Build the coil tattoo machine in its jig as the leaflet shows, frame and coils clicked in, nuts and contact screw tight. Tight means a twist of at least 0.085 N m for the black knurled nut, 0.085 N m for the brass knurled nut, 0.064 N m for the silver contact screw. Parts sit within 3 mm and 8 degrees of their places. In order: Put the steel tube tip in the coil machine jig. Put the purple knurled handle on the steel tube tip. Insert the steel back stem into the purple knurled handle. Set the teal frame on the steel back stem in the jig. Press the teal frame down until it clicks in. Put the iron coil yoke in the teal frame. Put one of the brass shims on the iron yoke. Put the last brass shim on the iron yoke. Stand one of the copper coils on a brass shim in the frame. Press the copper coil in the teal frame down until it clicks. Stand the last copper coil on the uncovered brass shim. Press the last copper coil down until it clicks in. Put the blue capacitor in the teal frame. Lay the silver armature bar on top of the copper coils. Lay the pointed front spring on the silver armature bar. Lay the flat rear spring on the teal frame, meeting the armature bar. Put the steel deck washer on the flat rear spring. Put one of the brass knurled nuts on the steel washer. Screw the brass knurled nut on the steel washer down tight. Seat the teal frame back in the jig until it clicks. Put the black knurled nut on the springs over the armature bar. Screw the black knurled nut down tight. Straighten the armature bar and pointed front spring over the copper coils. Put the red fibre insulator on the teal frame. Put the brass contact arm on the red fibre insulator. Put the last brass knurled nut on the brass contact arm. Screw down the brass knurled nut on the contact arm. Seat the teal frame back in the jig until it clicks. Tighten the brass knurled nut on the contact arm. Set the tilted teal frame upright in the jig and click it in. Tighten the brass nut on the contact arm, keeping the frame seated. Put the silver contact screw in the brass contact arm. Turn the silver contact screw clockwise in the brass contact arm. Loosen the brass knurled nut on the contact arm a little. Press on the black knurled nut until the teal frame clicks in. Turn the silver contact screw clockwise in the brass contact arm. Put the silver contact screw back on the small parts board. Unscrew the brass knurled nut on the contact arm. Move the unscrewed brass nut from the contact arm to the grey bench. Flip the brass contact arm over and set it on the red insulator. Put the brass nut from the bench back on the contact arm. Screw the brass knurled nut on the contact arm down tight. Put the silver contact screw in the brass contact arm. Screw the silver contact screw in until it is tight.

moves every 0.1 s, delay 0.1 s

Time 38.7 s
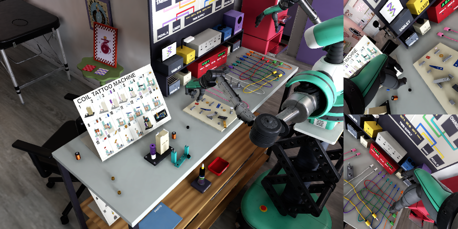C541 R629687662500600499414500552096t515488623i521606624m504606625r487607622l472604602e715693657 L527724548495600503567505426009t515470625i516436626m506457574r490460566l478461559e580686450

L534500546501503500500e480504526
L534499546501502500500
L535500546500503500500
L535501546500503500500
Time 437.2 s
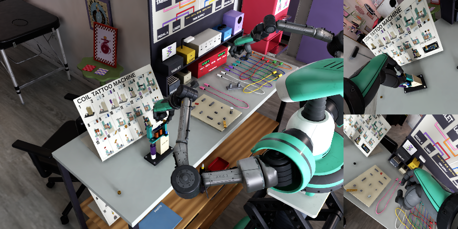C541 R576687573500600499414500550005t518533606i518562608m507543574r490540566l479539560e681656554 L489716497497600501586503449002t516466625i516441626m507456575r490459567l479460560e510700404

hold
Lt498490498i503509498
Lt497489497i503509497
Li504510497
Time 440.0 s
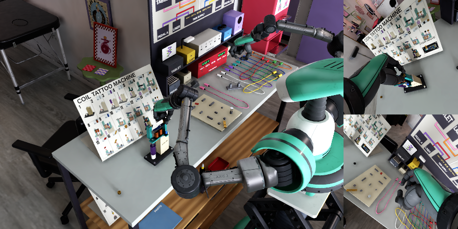C541 R577687573499600499414500550005t518533606i518562608m507543574r490540566l479539560e681656554 L490716497497600501586503449000t509464626i523445626m507456575r490459567l479460560e510700404

Lt493500499i505497500
Lt497502500i502496500
Lt503505500i497494500
Lt510506500i491493500
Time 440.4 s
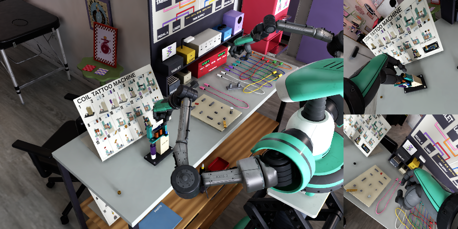C541 R576687573500600499414500550005t518533606i518562608m507543574r490540566l479539560e681656554 L489716497497600501586503449000t502464625i528443626m507456575r490459567l479460560e510700404

Lt513505500i489495500
Lt510502499i492499499
Lt505496499i497505499
L500499500t502491498i500510498
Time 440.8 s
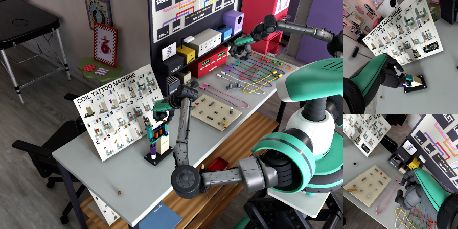C541 R576687573500600499414500550005t518533606i518562608m507543574r490540566l479539560e681656554 L489716497497600501586503449008t515469625i516437626m507456575r490459567l479460560e510700404

Lt500489498i501511498
Lt498491498
Lt498491498i502508498
Lt498491498i503508498
Lt497490498i503509498
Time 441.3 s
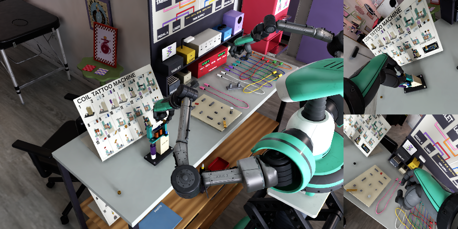C541 R576687573500600499414500550005t518533606i518562608m507543574r490540566l479539560e681656554 L489716497497600501586503449002t515466625i516442626m507456575r490459567l479460560e510700404

Lt496489498i503509498
Lt496488497i503509497
Lt497488497i503510497
Lt499488498
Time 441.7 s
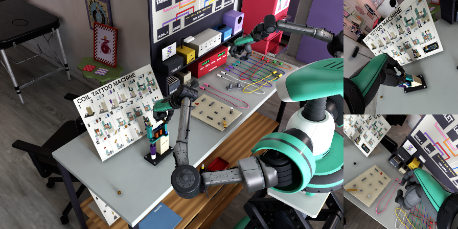C541 R577687573500600499414500550005t518533606i518562608m507543574r490540566l479539560e681656554 L490716497497600501586503449001t511465626i520443626m507456575r490459567l479460560e510700404

Lt500488498i501509498
Lt495497499i503499500
Lt493499499i505497500
Lt494500499i504496500
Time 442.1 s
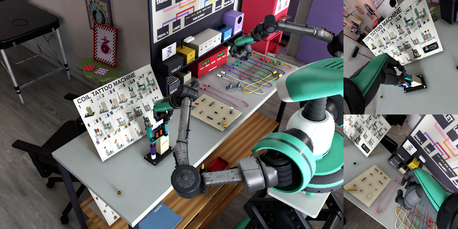C541 R577687573499600499414500550005t518533606i518562608m507543574r490540566l479539560e681656554 L490716497497600501586503449000t507464626i525446626m507456575r490459567l479460560e510700404

Lt500503499i500494500
Lt507506500i493493500
Lt511507500i488494500
Lt511504500i490498500
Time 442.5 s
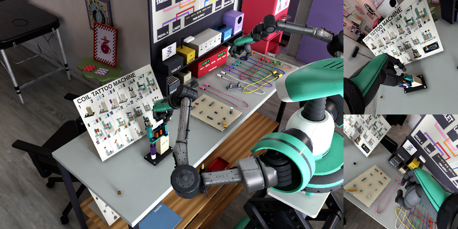C541 R576687573500600499414500550005t518533606i518562608m507543574r490540566l479539560e681656554 L489716497497600501586503449003t506465625i525439626m507456575r490459567l479460560e510700404

Lt506499500i494503500
Lt503492499i499508499
Lt501489498i501511498
Lt499490498i502509498
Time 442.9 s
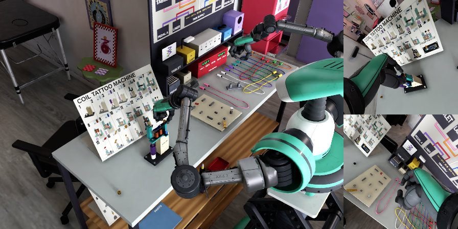C541 R576687573500600499414500550005t518533606i518562608m507543574r490540566l479539560e681656554 L489716497497600501586503449005t516467625i515440626m507456575r490459567l479460560e510700404

Lt498491498i502508498
Li502508498
Lt497490498i502509498
Li503509497
Lt497489497i504509497
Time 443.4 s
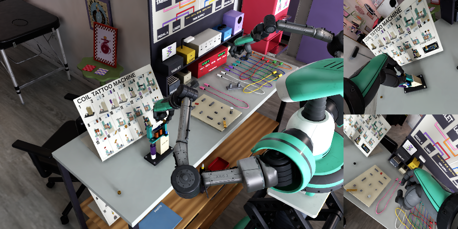C541 R576687573500600499414500550005t518533606i518562608m507543574r490540566l479539560e681656554 L489716497497600501586503449002t514466625i517442626m507456575r490459567l479460560e510700404

Lt497488497i503510497
Lt497487498i502510498
Li501509498
Lt494496499i503500500
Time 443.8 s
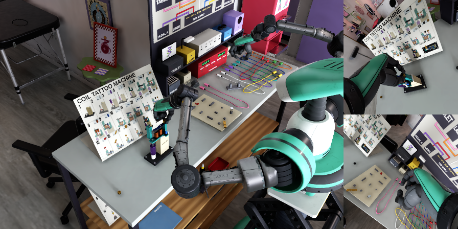C541 R577687573499600499414500550005t518533606i518562608m507543574r490540566l479539560e681656554 L490716497497600501586503449000t510464626i523445626m507456575r490459567l479460560e510700404

Lt493498499i505497500
Lt493500499i505496500
Lt498502499i501495500
Lt504506500i495494500
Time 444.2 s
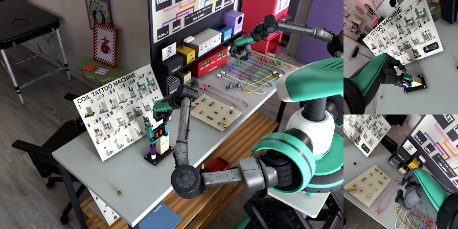C541 R576687573500600499414500550005t518533606i518562608m507543574r490540566l479539560e681656554 L489716497497600501586503449000t503463625i528444626m507456575r490459567l479460560e510700404

Lt510507500i490493500
Lt512506500i489495500
Lt509501500i493500500
Lt504494499i497506499
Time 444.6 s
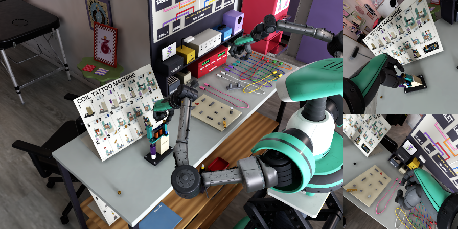C541 R576687573500600499414500550005t518533606i518562608m507543574r490540566l479539560e681656554 L489716497497600501586503449008t512469625i519436626m507456575r490459567l479460560e510700404

Lt502489498i501511498
Lt501489498i501511498
Lt498491498
Lt498491498i502508498
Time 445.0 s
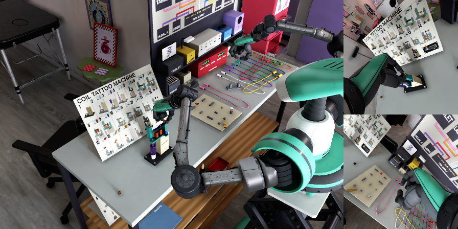C541 R576687573500600499414500550005t518533606i518562608m507543574r490540566l479539560e681656554 L489716497497600501586503449002t516466625i516441626m507456575r490459567l479460560e510700404

Lt497491497i503509497
Lt497490497i503509497
Lt497489498i504509498
Lt497488498
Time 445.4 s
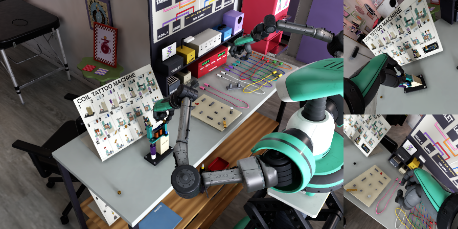C541 R576687573500600499414500550005t518533606i518562608m507543574r490540566l479539560e681656554 L490716497497600501586503449002t514466625i518442626m507456575r490459567l479460560e510700404

Li503510498
Lt498487497
Li500508497
Lt497493499i501503499
